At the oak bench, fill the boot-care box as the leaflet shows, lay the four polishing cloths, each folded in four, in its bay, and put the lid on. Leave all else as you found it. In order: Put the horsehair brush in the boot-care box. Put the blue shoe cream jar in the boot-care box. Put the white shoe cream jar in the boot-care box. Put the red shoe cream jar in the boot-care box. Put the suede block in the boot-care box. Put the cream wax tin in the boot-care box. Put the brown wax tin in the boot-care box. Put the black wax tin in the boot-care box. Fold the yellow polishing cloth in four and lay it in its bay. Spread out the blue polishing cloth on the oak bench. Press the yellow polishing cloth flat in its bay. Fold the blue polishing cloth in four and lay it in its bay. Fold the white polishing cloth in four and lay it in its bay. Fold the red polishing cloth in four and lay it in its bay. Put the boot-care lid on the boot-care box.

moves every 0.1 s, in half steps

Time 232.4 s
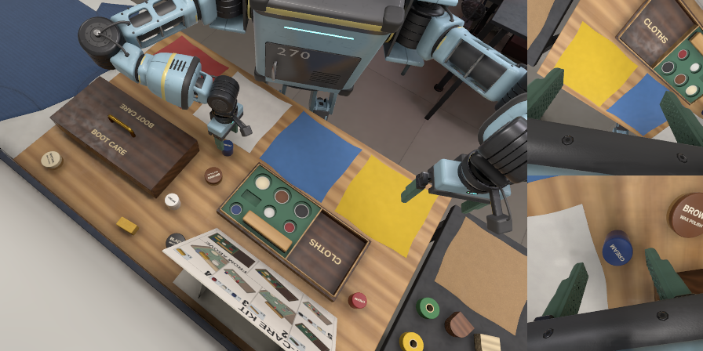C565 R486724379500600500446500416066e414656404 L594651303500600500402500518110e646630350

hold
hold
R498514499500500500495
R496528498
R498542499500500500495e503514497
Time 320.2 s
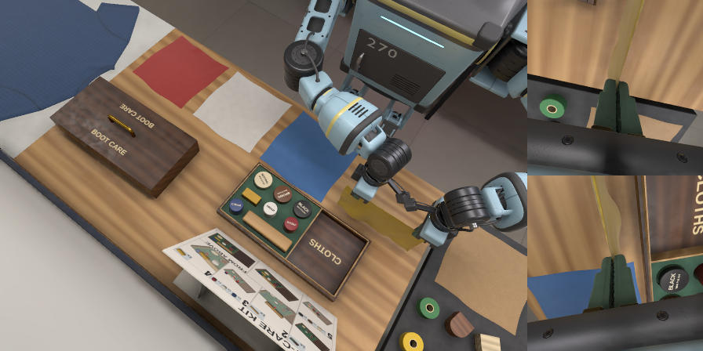C565 R579712330499600500443499418002e535657394 L616712304500600500558500581002e691652319

hold
hold
hold
hold
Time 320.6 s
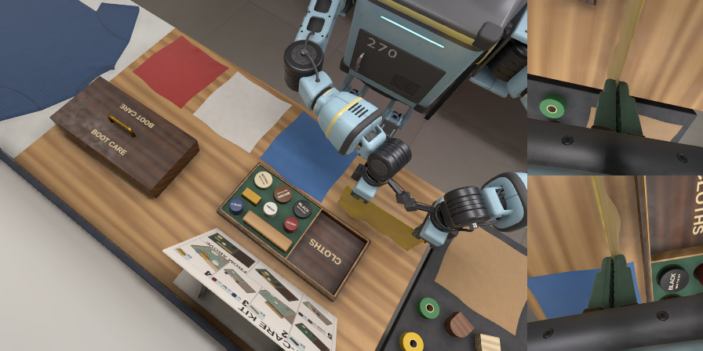C565 R579712330499600500442499418002e535657394 L616712304500600500558500581002e691652319

hold
hold
hold
hold
hold
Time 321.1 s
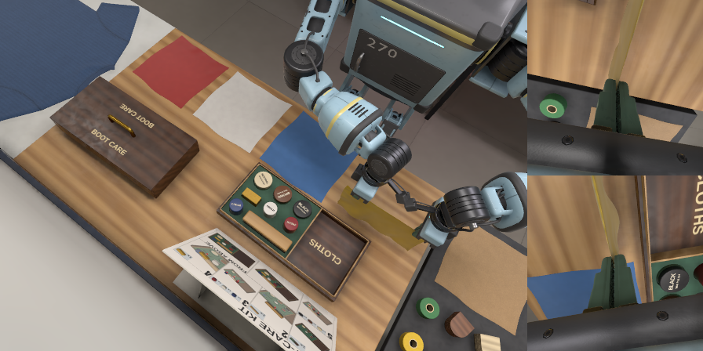C565 R579712330499600500442499418002e535657394 L616712304500600500558500581002e691652319

R501510503497500501500 L501510503497500501500
R503520503495500502500 L503520503497500503500
R506526507493500506500 L506526507493500506500
R508530512490500507500 L508528512490500507500
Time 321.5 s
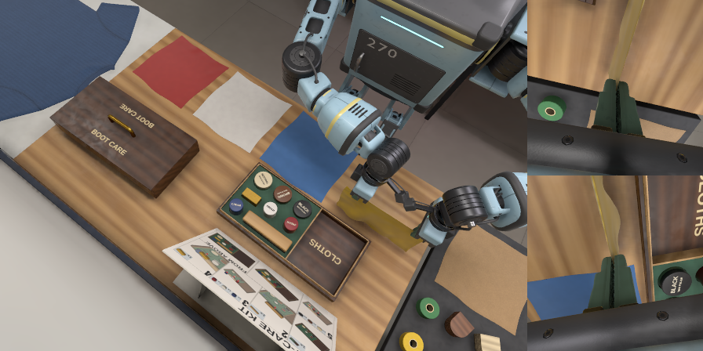C565 R580715331497600496442495418002e534659395 L616716305498600497558503581002e693654320

R512530516488500508500 L511530516488500508500
R514526519485500509500 L512528516485500509500
R514524519485500509500 L514524519484500511500
R513524521487500510500 L515524522486500511500
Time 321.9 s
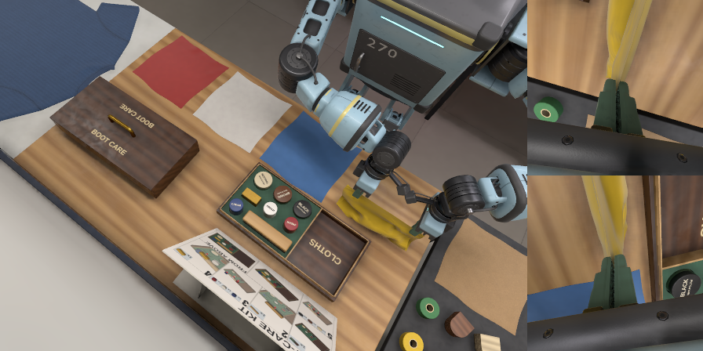C565 R582722335490599486443483419002e532662396 L619722309491599487557516581002e700656323

R515522520488500508500 L514524519487500510500
R515524520488500508500 L514524519488500508500
R515524522488500508500 L515524520488500508500
R515522522488500508500 L515524520488500508500
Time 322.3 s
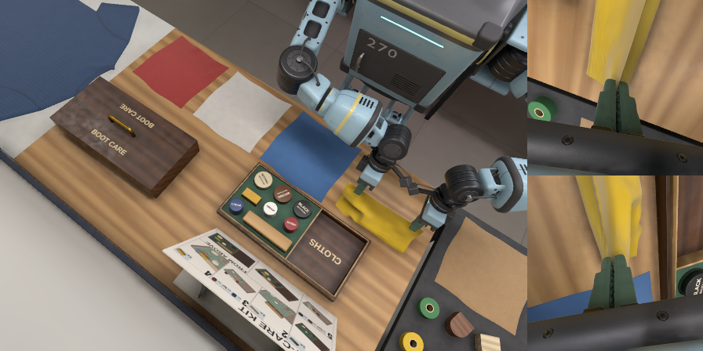C565 R585727339484596477445472422002e532664397 L622727313484596478556527579002e707658326

R515522522488500508500 L515524522488500508500
R515522522490500509500 L515522522488500508500
R515522522490500509500 L515522520488500508500
R516522522488500508500 L515522520488500508500
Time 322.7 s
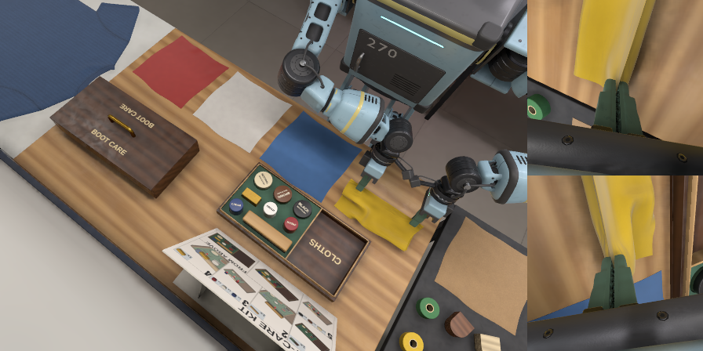C565 R589732344478592469447462424002e534666396 L625732318478593469553538576002e712661329

R515522522488500508500 L515522522488500508500
R515522520488500508500 L515522522488500508500
R516522522490500507500 L515522520488502508500
R515520522490500507500 L515522520490500507500e515504511
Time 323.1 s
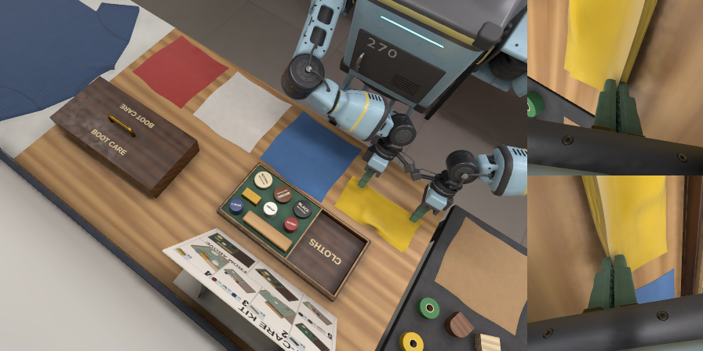C565 R592737349472588461449452428002e537669396 L629737322473588461551547572002e716663332

R511516516490500507500 L512516518491500505500
R508512512494500504500 L508512512494500504500
R506508507497500501500 L506508507497500503500
hold
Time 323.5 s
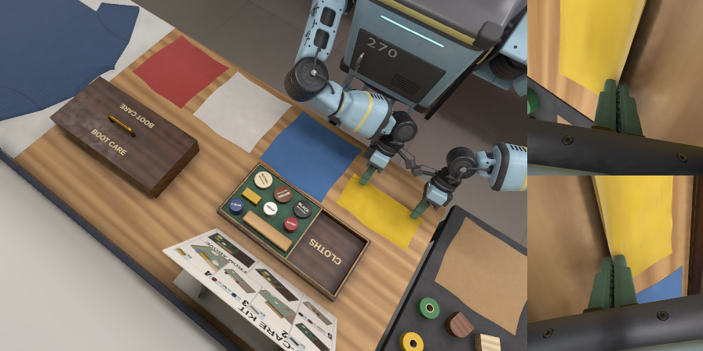C565 R594740351469585457451447431002e540671396 L631740325470585457549552569002e718664334

R500500500
hold
R498500499500500500517 L498500499500500500517
hold
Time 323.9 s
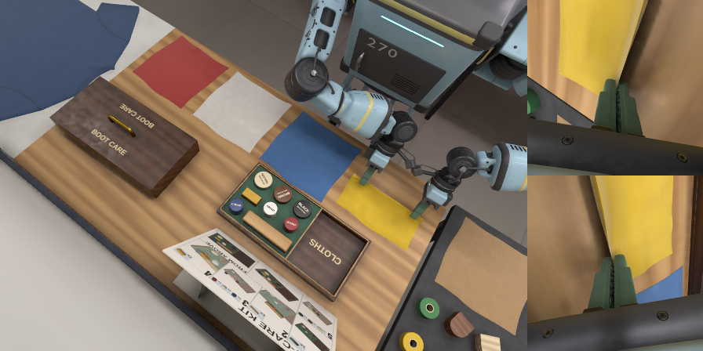C565 R594740351469585457451447431009e540671396 L631740325470585457549552569002e718664334

hold
hold
hold
hold
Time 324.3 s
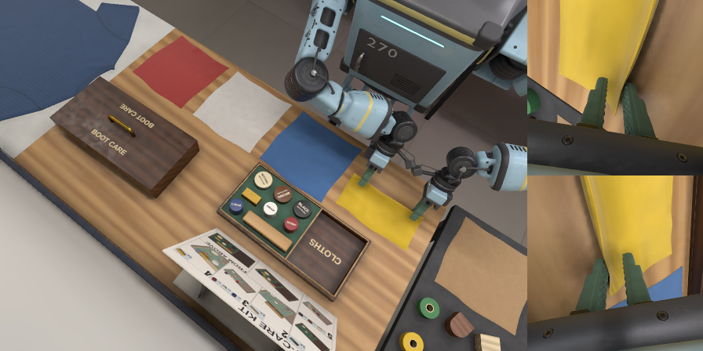C565 R594740351469585457451447431019e540671396 L631740325470585457549552569019e717664334

hold
hold
R510486513505500498503 L510486513506500496500
R516470524511500494509 L516470522512500492509
R512460518518500488500 L514460517518500488500
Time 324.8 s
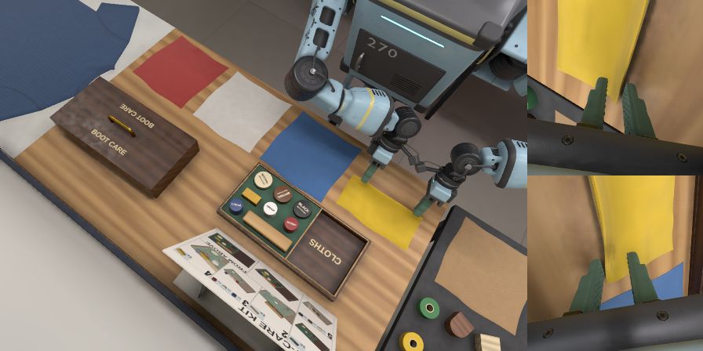C565 R596735354472588462449453428028e539670395 L633735328473589462551546572026e719662334

R504460511525500483506 L506458511525500483515
R493462506528500482500 L495460502528496482500
R484464506525500483500 L487464499527492483500
R471470516519502486500 L486472498520482489500
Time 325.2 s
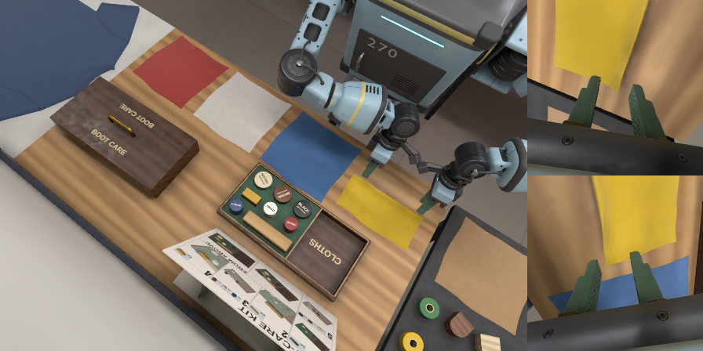C565 R594727356485597479444474421034e533667397 L632727328486597479552525581034e715658331

R458476525513502490504 L483480499516472494504
R450482529510500493500 L480486500512468497500
R448484530510500493500 L477486499512466497500e464496478
R449484532511502494500 L477486499512466497500
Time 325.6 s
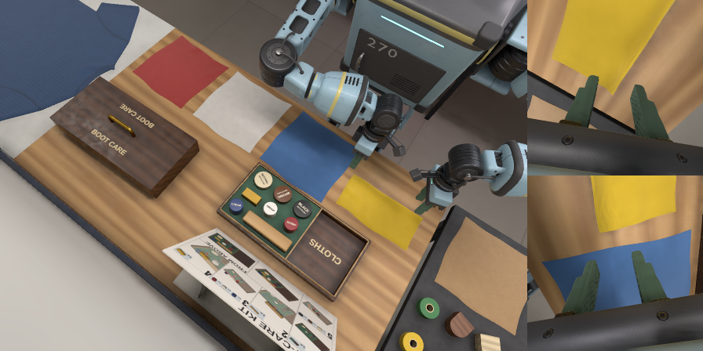C565 R585723362491599486443483420038e520665403 L628724328493599486534516593038e708658326

R449484532511502494504 L478486499512466497504
R449484532511502494500 L478488499512466499500
R449484532511502494500 L476488500512466499500
R449484532510500493500 L476488500512466497500
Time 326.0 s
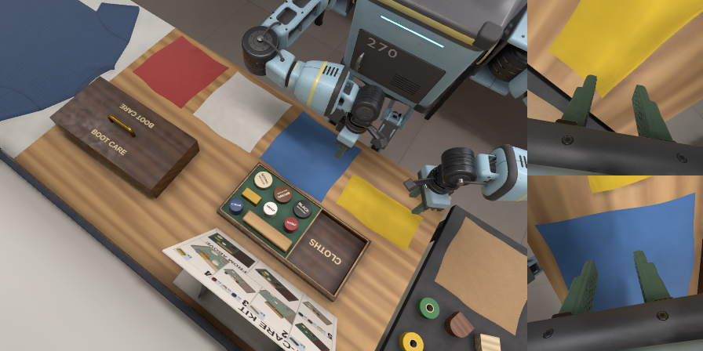C565 R574719369495600494441493420042e509664412 L623721328497600494509506599042e701658323

R449484532510500493503 L476490500511466496503
R451488531509502495500 L478492501508466497500
R455490528505502498500 L480494502504466500500
R458494527 L482496501502466501500
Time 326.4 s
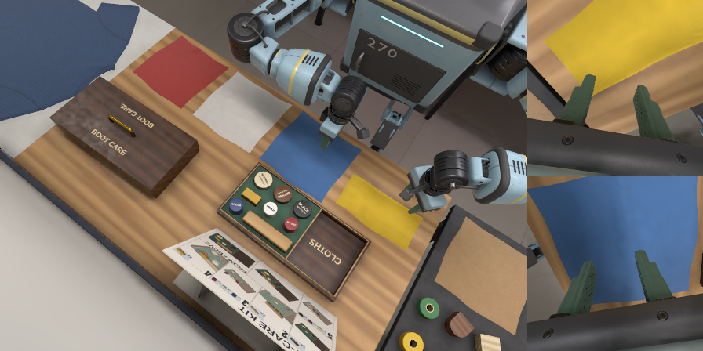C565 R562716377500600500440499420045e500662421 L617719329500600500480500598045e695659321

R460496526 L484498502500466500500e483498495
R460496526500502500500 L484500502500464500500e483498495
R458496525 L483500504500464500500e483500495
R461498524 L483500504500464500500
